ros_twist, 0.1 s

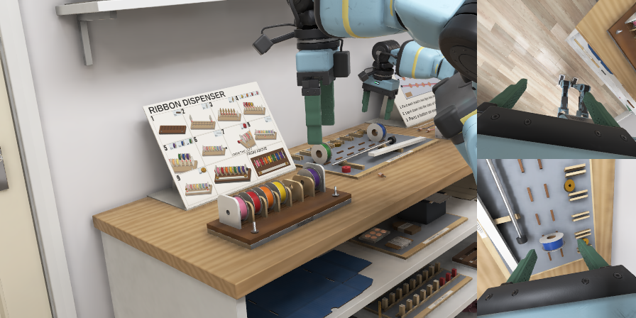R 399 -782 111, 18 -9 -98, 85 -48 20, 80. L 393 284 319, 0 0 -100, 0 -100 0, 110. Base. Camera 240 1131 523, 32 -91 -28, -95 -30 -8

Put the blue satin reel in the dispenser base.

right_twist: {linear: {x: 0.000, y: -0.005, z: -0.007}, angular: {x: 0.00, y: 0.00, z: 0.00}}
right_gripper: {position: 0.080}
left_twist: {linear: {x: 0.000, y: 0.000, z: 0.000}, angular: {x: 0.00, y: 0.00, z: 0.00}}
left_gripper: {position: 0.110}
cmd_vel: {linear: {x: 0.000, y: 0.000}, angular: {z: 0.00}}
